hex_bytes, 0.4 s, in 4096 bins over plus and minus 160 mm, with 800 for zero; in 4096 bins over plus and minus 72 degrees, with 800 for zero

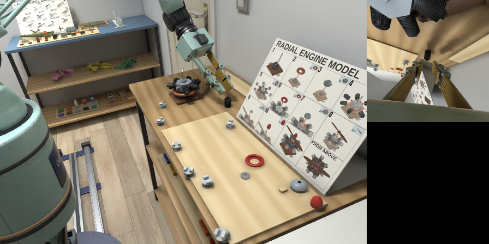R 113 475 988, 48 67 -57, 75 1 66, 33. Camera 1353, -5 53 84, 100 9 0

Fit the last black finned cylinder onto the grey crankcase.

8298A77929E36B3922CF8
